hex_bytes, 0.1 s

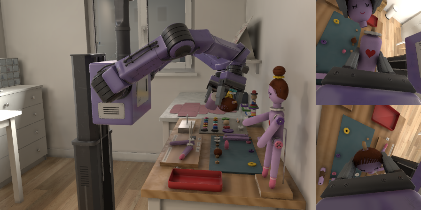R 267 220 1132, -26 93 -27, -89 -33 -30, 73. L 237 229 1265, -37 64 -67, -92 -36 17, 51. Base. Camera 438, 0 19 98, 100 2 0

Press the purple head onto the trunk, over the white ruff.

7F388075C7AC826952529800800800800800800910800800800
